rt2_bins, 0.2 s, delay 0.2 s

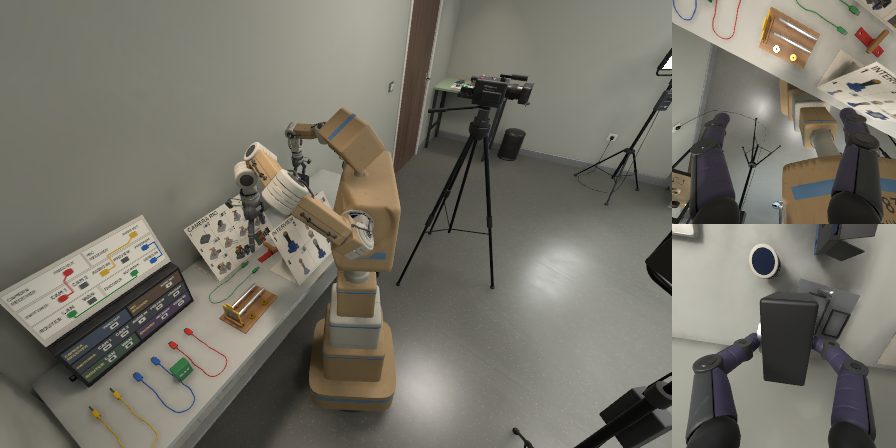R 351 -641 1052, -3 -5 -100, 41 91 -6, 52, tips 0 -34 145, 0 35 146. L 363 190 1313, 0 0 -100, 0 -100 0, 126, tips 0 75 146, 0 -74 147. Base. Camera 44 1012 2033, 4 -78 -63, -100 -5 0

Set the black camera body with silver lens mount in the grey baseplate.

0 134 135 108 124 130 116 179 128 128 128 128 128 128 128 128 128 128 128 128 0 128 128 128 128 128 128 128 128 128
